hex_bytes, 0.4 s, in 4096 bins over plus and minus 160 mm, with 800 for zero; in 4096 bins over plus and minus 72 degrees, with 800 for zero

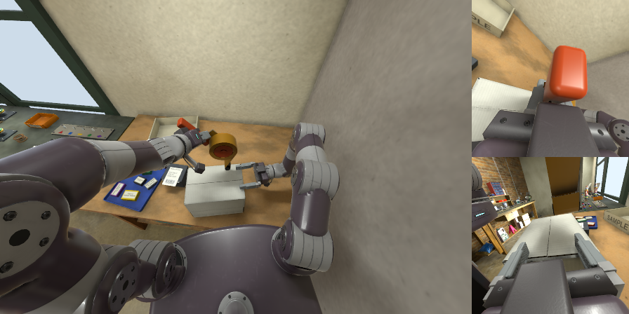R 20 652 375, -99 4 -16, -16 0 99, 94. L -120 425 409, 31 55 78, 82 -57 8, 26. Base. Camera 860, 0 80 60, 100 0 0

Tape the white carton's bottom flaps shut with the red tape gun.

7F78357AC800800800000800802806800800800FFA7DB83B800
